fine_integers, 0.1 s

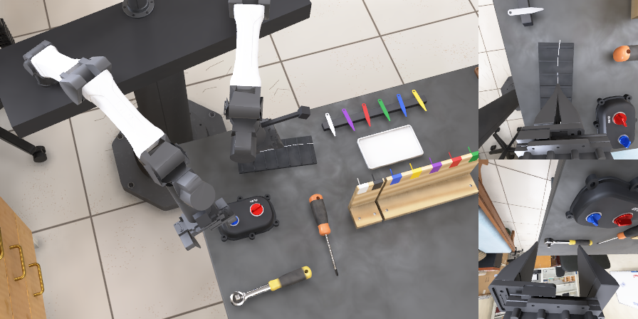R 651 -108 878, 64 16 -75, -7 99 14, 75. L 513 145 859, 12 27 -96, 97 -22 6, 0. Camera 1100 -267 2271, -38 19 -90, 45 89 0
65105,-10838,87772,-269,24320,2081,7500,51291,14497,85941,-23240,-18647,-3939,0

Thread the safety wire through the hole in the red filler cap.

65101,-10832,87768,-270,24321,2082,7500,51504,13915,87163,-23321,-18720,-4027,0
